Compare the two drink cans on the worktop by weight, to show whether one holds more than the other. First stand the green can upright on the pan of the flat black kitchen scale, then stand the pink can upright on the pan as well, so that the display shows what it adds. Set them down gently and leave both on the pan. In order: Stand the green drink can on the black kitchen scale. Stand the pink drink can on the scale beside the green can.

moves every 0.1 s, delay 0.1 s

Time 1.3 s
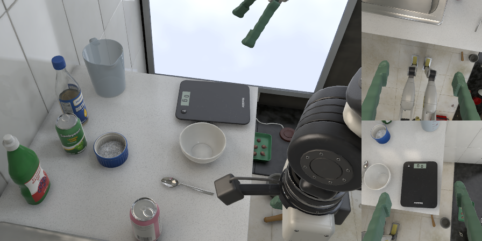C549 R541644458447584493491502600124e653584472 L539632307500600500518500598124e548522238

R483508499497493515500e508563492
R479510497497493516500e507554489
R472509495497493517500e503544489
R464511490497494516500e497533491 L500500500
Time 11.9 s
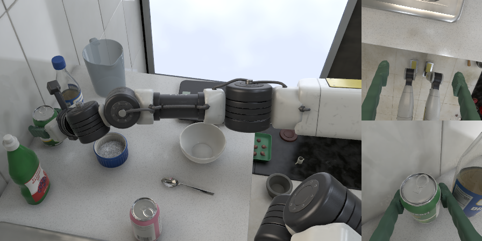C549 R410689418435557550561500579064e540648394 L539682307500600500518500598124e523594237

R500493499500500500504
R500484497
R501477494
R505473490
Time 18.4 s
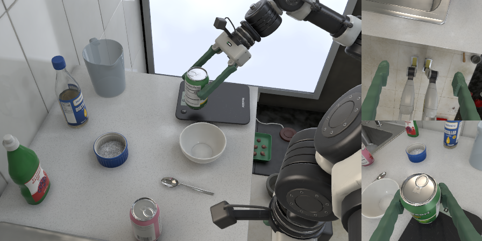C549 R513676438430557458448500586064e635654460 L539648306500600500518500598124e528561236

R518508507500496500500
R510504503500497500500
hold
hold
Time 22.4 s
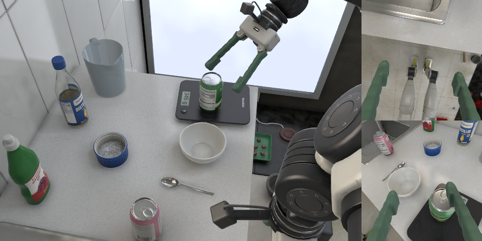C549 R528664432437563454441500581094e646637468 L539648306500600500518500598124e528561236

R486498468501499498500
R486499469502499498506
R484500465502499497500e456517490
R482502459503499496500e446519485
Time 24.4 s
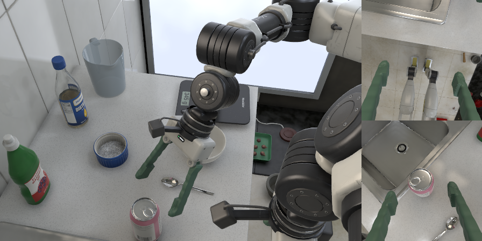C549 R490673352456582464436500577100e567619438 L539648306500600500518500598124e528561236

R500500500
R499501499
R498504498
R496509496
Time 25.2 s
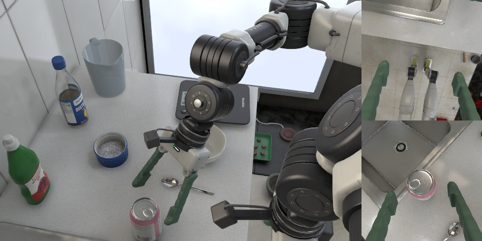C549 R487679350456582463436500577100e565623435 L539648306500600500518500598124e528561236

R489521491
R492516493
R495510495
R497506498
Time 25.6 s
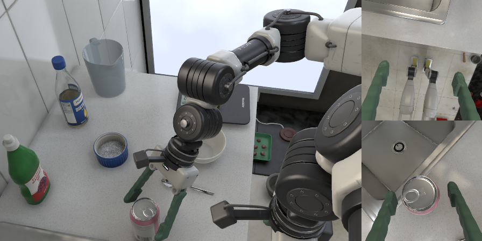C549 R482688346456582464436500577100e563628430 L539648306500600500518500598124e528561236

hold
hold
R500500499500500500460
R500500499500500500460
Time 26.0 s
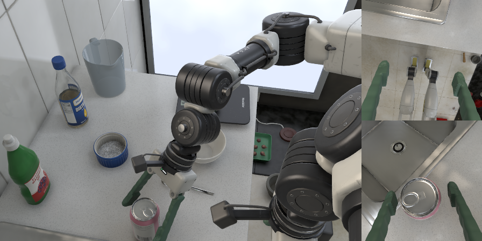C549 R481690345456582464436500577100e563629429 L539648306500600500518500598124e528561236

R500500500500500500460
R500500500500500500468
hold
R500500500
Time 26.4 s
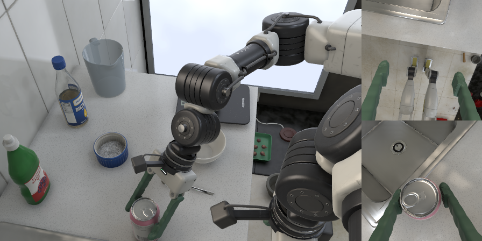C549 R481690345456582464436500577065e562629429 L539648306500600500518500598124e528561236

hold
R500497500500500500493
R500493500
R500484500
R500478500500500500504
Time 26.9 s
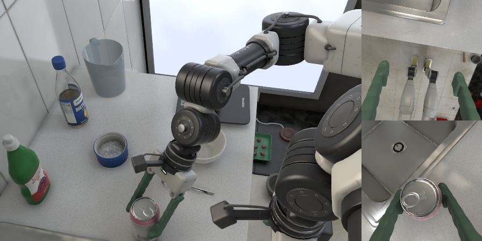C549 R481689345456582464436500577065e562628429 L539648306500600500518500598124e528561236

R500473500
R500473500e496484500
R500478500e497485501
R500484500e498489501
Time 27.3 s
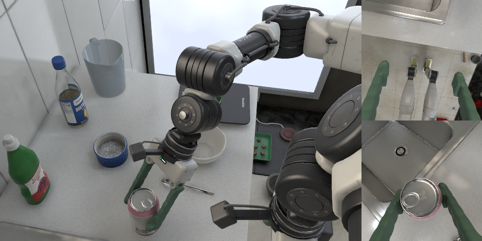C549 R481679345456582464436500577065e561623429 L539648306500600500518500598124e528561236

R500491500e499494500
Re500498500
hold
hold
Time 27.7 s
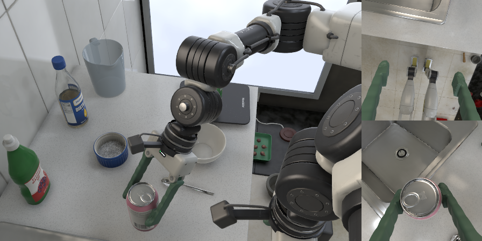C549 R481675345456582464436500577065e560620429 L539647306500600500518500598124e528561236

R503498504
R507496509
R513493518
R518491527
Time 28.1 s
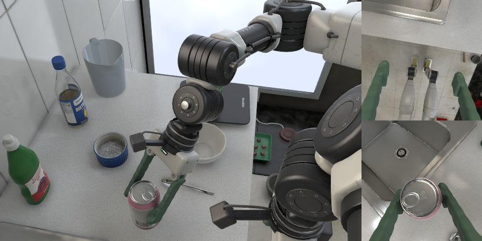C549 R482674347456582464436500577065e561620431 L539648306500600500518500598124e528561236

R524488535
R527487540
R529486543e534490537
R530486544
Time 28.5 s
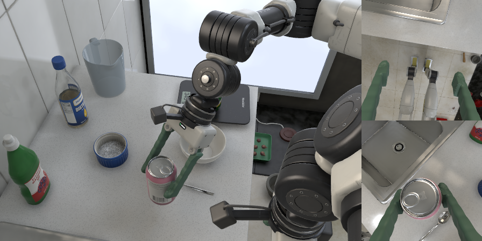C549 R492670361455582464437500577065e571619443 L539648306500600500518500598124e528561236

R530485544
R529485544
R530486544
R530486544
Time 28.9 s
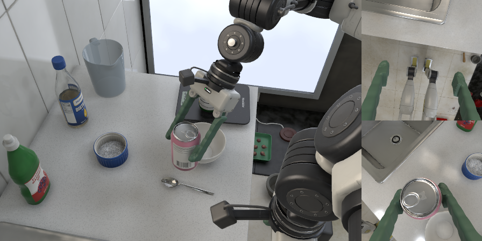C549 R505664380455582464437500577065e588615458 L539648306500600500518500598124e528561236

R530485544
R529485544e549488521
R529486544e550486518
R529486543
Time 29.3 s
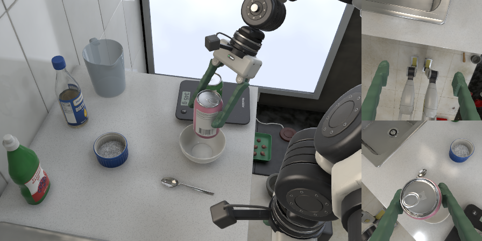C549 R518658399455582464436500577065e609611468 L539648307500600500518500598124e528561236

R530486544
R529486545
R528490545
R527494546
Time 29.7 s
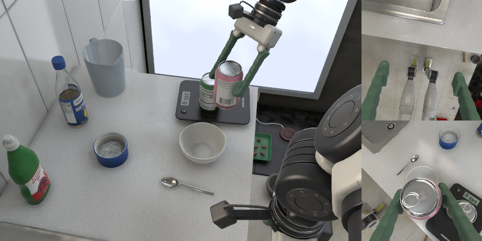C549 R531652418456582464436500577065e629606473 L539648306500600500518500598124e528561236

R525502547
R521510547
R514522544
R507532539
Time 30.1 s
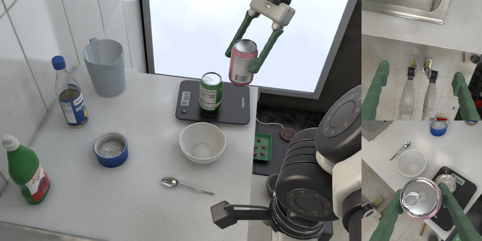C549 R541653438456582463436500577065e646604473 L539648306500600500518500598124e528561236

R498541531
R492545522
R489542513
R489534508
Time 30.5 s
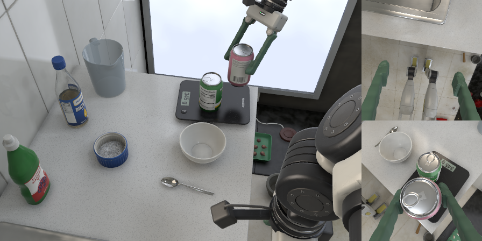C549 R542670452456582463436500577065e649605473 L539648307500600500518500598124e528561236

R492523504
R495513501
R498505500
hold
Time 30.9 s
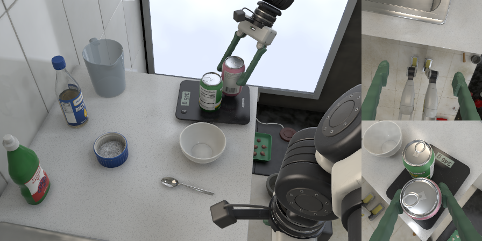C549 R538681454456582464436500577065e645608473 L539648307500600500518500598124e528561236

hold
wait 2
R500502501
R500506501
R500507500
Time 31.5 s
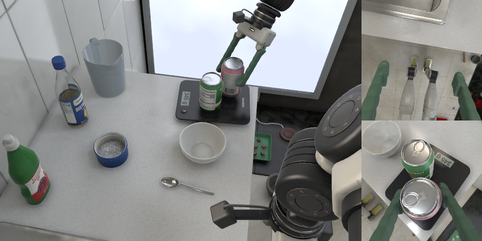C549 R538682454456582464436500577065e645608473 L539648306500600500518500598124e528561236

R500506500
R501504500
R501503500
hold
